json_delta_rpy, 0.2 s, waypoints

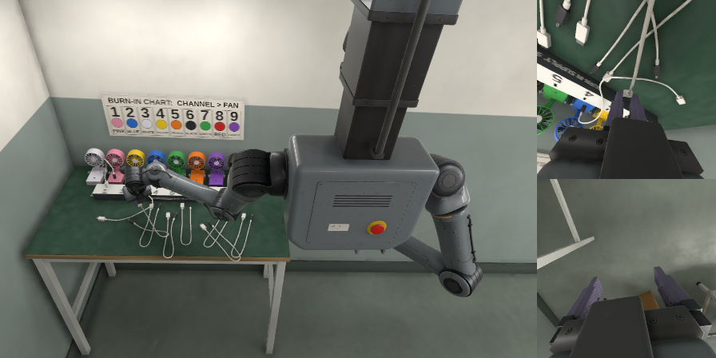R 219 -235 26, 0 0 -100, 0 -100 0, 94. L 430 673 79, 40 16 -90, -49 87 -6, 15. Base. Camera -706 292 1133, 77 -9 -63, -6 -100 7

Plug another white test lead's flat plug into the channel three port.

{"right": {"position": {"x": 0.0, "y": 0.2, "z": 0.2}}, "left": {"position": {"x": 14.1, "y": -18.5, "z": 7.2}, "rotation": {"roll": -3.9, "pitch": 9.6, "yaw": 11.2}, "grip": 0.00}, "base": {"forward": -0.1, "left": -0.1, "turn_left": 0.0}}
